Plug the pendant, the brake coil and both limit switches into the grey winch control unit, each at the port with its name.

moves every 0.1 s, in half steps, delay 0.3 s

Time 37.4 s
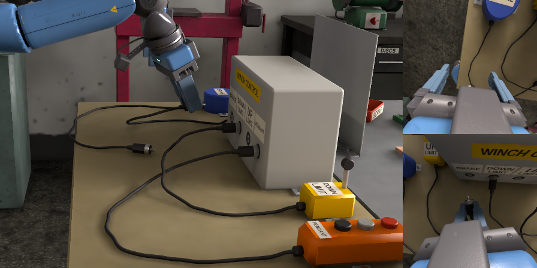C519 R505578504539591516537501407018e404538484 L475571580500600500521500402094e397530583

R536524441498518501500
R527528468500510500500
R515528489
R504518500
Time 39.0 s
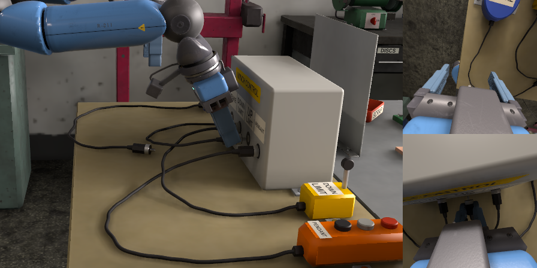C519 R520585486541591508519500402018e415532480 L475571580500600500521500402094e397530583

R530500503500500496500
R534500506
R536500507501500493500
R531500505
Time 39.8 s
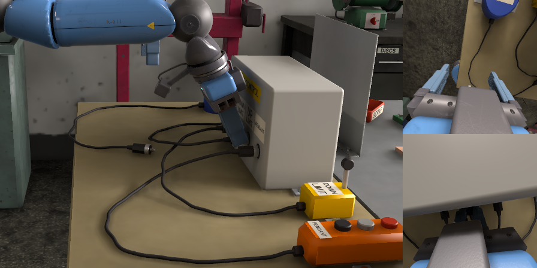C519 R522585486541591508519500402018e420529480 L474570580501600500520500402094e397530583

R514500502500500496500
R504500500
R498498501501500497500
R496498502
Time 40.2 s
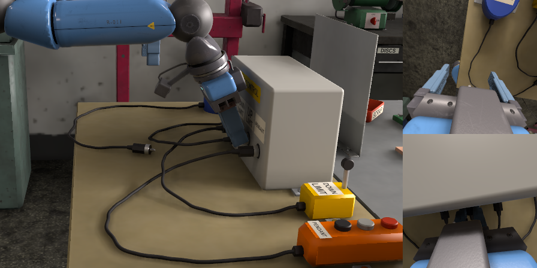C519 R522585486541591508519500402018e419530480 L475571580500600500521500402094e397530583

hold
hold
R496498502500500500520
hold
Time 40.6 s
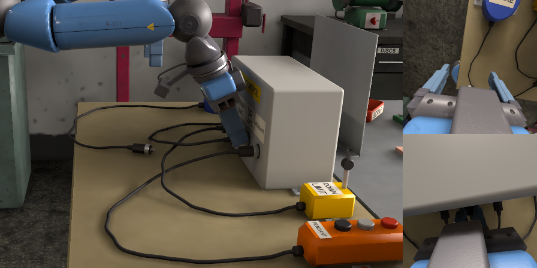C519 R522585486541591508519500402018e418531480 L476571580500600500521500402094e397530583

hold
R496498500
hold
hold
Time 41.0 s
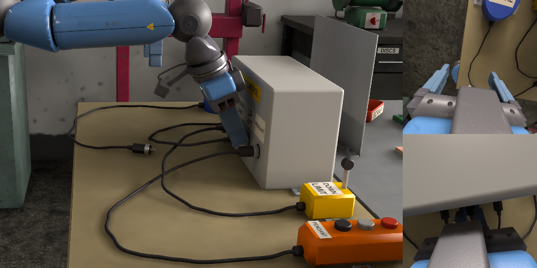C519 R522585486541591508519500402034e417531480 L475571580500600500521500402094e397530583

R499500498
R495490498
R487474500
R471458500499502498500
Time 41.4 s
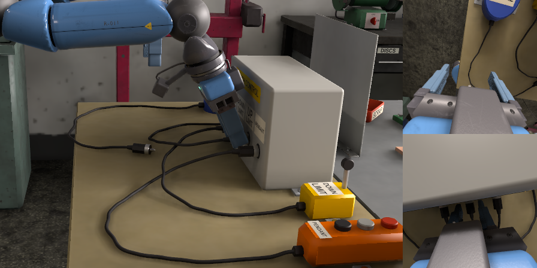C519 R521585486541591508519500402038e417531480 L475571580500600500521500402094e397530583

R455454503499506498500
R433474513500514500500
R419500525501522502500
R411514531501526502500
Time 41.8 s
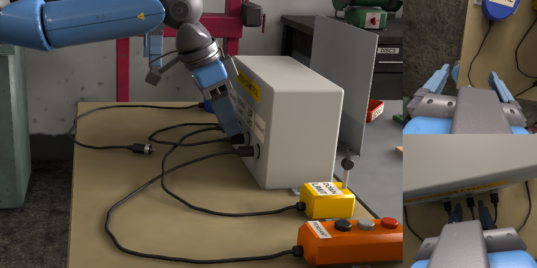C519 R516578486542590507517499401038e411535480 L475571580500600500521500402094e397530583

R410516533500528500500
R411518531500528500500
R412522530500526500500
R424532527500520500500
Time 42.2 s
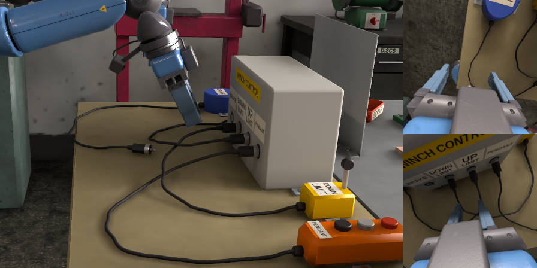C519 R497579492543590499498500400038e394542482 L475571580500600500521500402094e397530583

R439542522501514502500
R462542513501508502500
R481532507
R493518503
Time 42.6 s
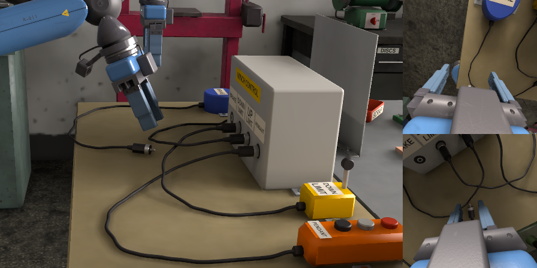C519 R479587499542590492482500402038e379545482 L475571580500600500521500402094e397530583

hold
hold
hold
hold
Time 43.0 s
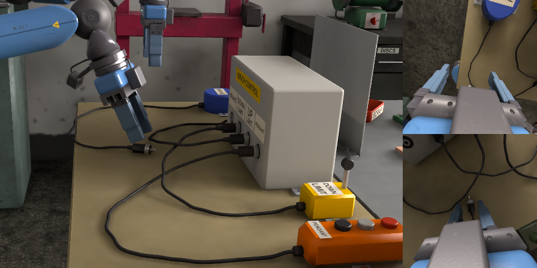C519 R478590499542591492481500402038e377545482 L475571580500600500521500402094e397530583

R500506500
R500514500
R500522500
R499526498
R499522498
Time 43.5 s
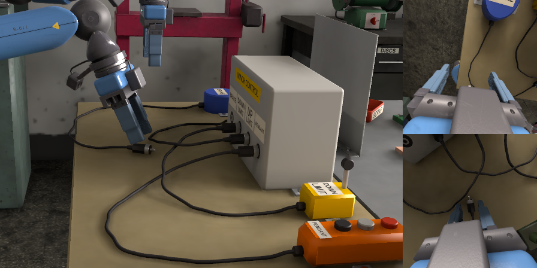C519 R478592499542591492481500402038e377545482 L475571580500600500521500402094e397530583

R500516500
R500508500
hold
hold
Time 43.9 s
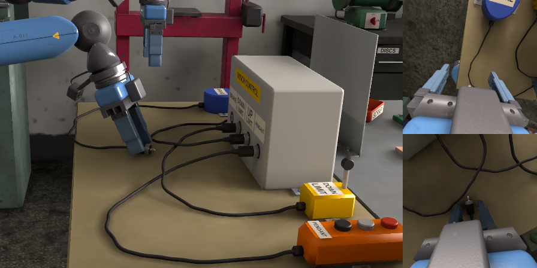C519 R478597499541591492481500402038e376545482 L475571580500600500521500402094e397530583

R500500500500500500462
hold
hold
hold
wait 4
